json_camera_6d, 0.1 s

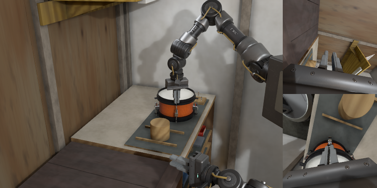R 185 35 1628, 4 92 39, -99 10 -13, 4. L 112 230 1064, -78 -21 60, -5 -92 -38, 14. Camera 821, -3 -92 -39
{"right": {"position": [0.185, 0.035, 1.628], "rotation": [0.157, 0.381, -0.911, -0.987, 0.095, -0.131], "gripper": 0.004}, "left": {"position": [0.112, 0.230, 1.064], "rotation": [-0.629, 0.325, -0.706, -0.047, -0.923, -0.382], "gripper": 0.014}}

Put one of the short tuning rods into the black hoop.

{"right": {"position": [0.185, 0.037, 1.629], "rotation": [-0.087, 0.392, -0.916, -0.996, -0.001, 0.095], "gripper": 0.000}, "left": {"position": [0.112, 0.230, 1.064], "rotation": [-0.629, 0.324, -0.706, -0.046, -0.923, -0.383], "gripper": 0.014}}
